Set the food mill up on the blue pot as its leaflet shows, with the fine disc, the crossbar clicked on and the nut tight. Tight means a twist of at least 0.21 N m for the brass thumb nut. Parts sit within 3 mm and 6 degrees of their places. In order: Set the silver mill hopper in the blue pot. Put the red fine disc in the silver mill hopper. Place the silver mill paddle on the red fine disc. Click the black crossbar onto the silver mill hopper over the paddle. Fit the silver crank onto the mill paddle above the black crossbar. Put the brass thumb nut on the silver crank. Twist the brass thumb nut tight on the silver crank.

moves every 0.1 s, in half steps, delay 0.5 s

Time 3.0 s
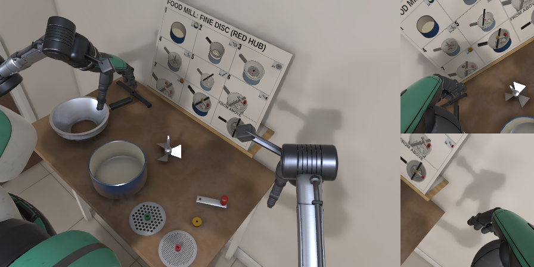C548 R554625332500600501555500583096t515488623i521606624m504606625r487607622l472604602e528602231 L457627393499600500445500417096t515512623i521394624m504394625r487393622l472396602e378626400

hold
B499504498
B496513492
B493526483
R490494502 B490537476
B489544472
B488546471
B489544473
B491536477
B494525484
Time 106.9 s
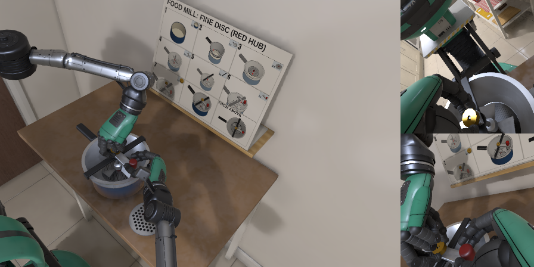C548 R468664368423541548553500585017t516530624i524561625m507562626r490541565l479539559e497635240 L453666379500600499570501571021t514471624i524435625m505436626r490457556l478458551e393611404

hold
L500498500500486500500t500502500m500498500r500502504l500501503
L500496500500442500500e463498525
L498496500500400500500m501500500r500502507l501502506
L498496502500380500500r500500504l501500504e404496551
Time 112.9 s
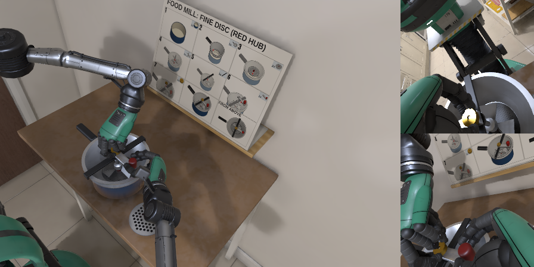C548 R468664368423541548553500585017t516529624i524561625m507562626r490541565l479539559e497635240 L453666379500600499568501573020t514470624i524436625m506435625r490457556l478459551e392611404

hold
L500498500500478500500m500499500e488494510
L500496500500432500500t500502500i500499500r500502503l500500503
L498494502500394500500r500501503l500501503e420498547
L498494502498376500500m501500500r500502506l501502506
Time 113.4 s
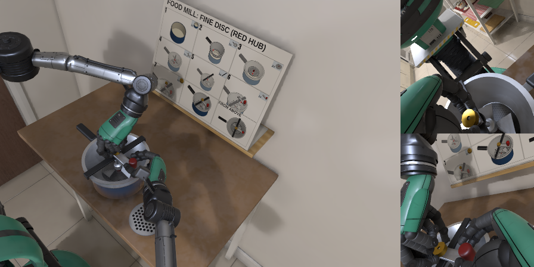C548 R468664368423541548553500585017t516530624i524561625m507562626r490541565l479539559e497635240 L453666379500600499574501567027t515473624i524432625m505431625r490457556l478459551e394611403

L498496500498374500500r500501505l500501503e393486545
L498498500498374500500r500500504
L498498500500376500500t500501500r500500502l500500502
L498498498498382498500r500500502e410462513
L500498498498390498500
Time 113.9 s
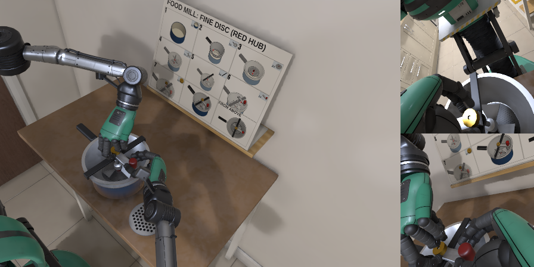C548 R468664368423541548553500585017t516530624i524561625m507562626r490541565l479539559e497635240 L453666379499600500521500598031t515476624i524430625m506430625r490459560l478460554e381611410

L500496498498406498500r500500501l501500501e454434495
L500498496500420498500l501500501
L500498498500428498500e493422478
L500498498500430498500e505438478
L500498498500430500500l500500501e508464486
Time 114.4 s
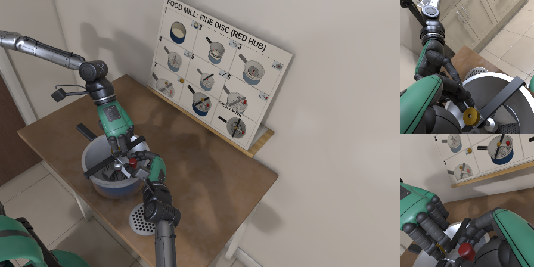C548 R468664368423541548553500585017t515530624i524561625m507562626r490541565l479539559e497635240 L453665379498600500426499568032t515477624i524430625m506430625r490459565l478460558e358602416

L500498496500430500500
L502498498500426500500
L502498498500412500500
L502500498500396500500e575482478
L502500498500384502500
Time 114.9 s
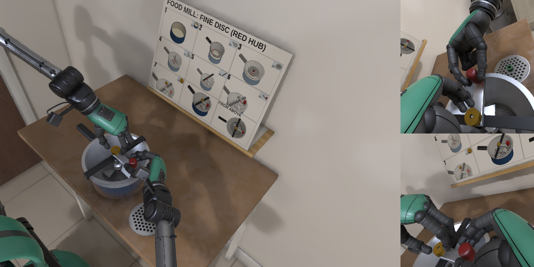C548 R468664368423541548553500585017t515530624i524561625m507562626r490541565l479539559e497635240 L453665379499600499400499508032t515477624i524430625m506430625r490459566l479460559e355587412

L502498498502378502500e611482456
L502500496502374502500
L502500496502374502500e606504447
L500502496500374504500
L498502498500376504500t500499500m500502500e577524456
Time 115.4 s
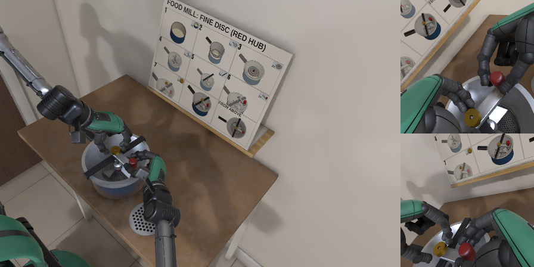C548 R468664368423541548553500585017t515530624i524561625m507562626r490541565l479539559e497635240 L453665379500600498425499433032t515477624i524430625m506430625r490459566l479460560e369583408

L498504496498406504500t500496500i500504500m500505500
L498504496498448502500
L498504496498480502500t500496500i500504500m500505500
Lt500496500i499504500m499500500
L500502498500508500500t500501500i499504500m500499500
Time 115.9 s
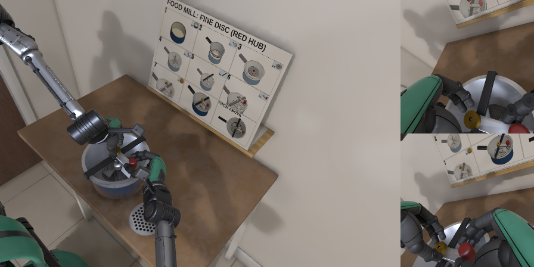C548 R468664368423541548553500585017t515530624i524561625m507562626r490541565l479539559e497635240 L453665379500600500525499403032t515477624i524430625m506430625r490459566l479460560e393586396

L500500500500522500500t501495499i499502500m500504499
L500500500500558500500t501486496i499506498m500509497r500500498l500500498
L500500500500594500500t502481494i499509497m500510496r500500497e449476528
L498498500500616498500t501485495i499508497m500507497l501500497
L498498500500622498500t500483495i499508497m500508497r500500497e410478545
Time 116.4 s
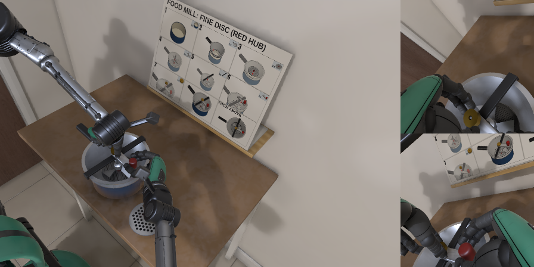C548 R468664368423541548553500585017t515530624i524561625m507562626r490541565l479539559e497635240 L453666378500600499546499411024t515473624i524434626m506433626r490459566l479460560e397588394

L498498502500624498500t500482494i498510497m499509496r500500497l501499498
L500498502500624500500t499481494m499510496l500500498e392502547
L498498502500620500500r500500497l500500498
L498498502500614498500m500509497l500500498e405518531
L498498502498602498500e427506516
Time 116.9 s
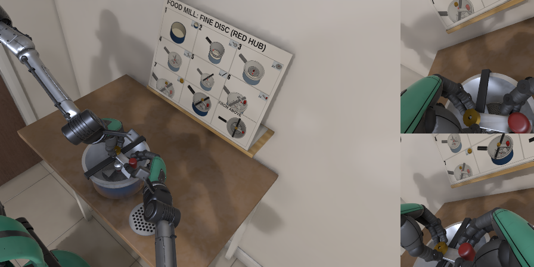C548 R468664368423541548553500585017t515530624i524561625m507562626r490541565l479539559e497635240 L453666378499600499469499405020t517470624i524435625m506436625r490459562l479460557e383583402

L498498502498584498500t498482494r500499498l500499498e454496505
L500498502498572498500
L502498504498568498500e477532515
L500498504498568500500r499499499l500499499e483560523
L500498504498570500500
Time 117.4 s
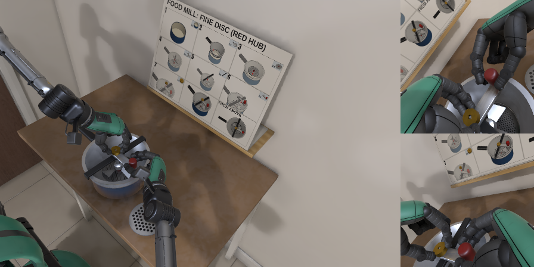C548 R468664368423541548553500585017t515530624i524561625m507562626r490541565l479539559e497635240 L453666378499600500405499469020t517470624i523435625m505436625r490460559l479460554e363585410

L500500504498572500500
L500498502498582500500
L500498502498594502500
L500500500498606502500t498483494i499512496m501511495r500499499e566552498
L500500500496616502500
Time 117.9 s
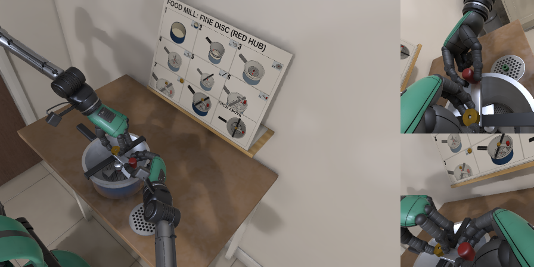C548 R468664368423541548553500585017t516530624i524561625m507562626r490541565l479539559e497635240 L453666379499600500408499539020t516469623i523434625m505435625r490458557l478458552e355594414

L500498500498622502500e603526475
L500498500498624500500
L500498498500624500500i498510497e603508455
L498498498500624500500e598498449
L498498498500608502500t500489497i499505499m499507498
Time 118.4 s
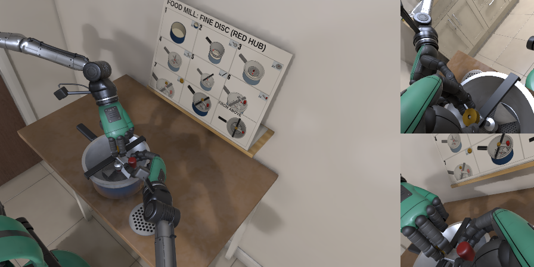C548 R468664368423541548553500585017t516529624i524561625m507562626r490541565l479539559e497635240 L453666379500600500468500595020t515470623i524435625m506435625r490457556l478458551e367608415

L498498498500570502500t500498500i500501500m500501500
L498498500500534502500t499500500i501499500m500499500
L498498502502512500500t498500500i500498500m501497500
L498500500502504500500t499501499i500497500m501497500
Lt499502499i500497500m500498500
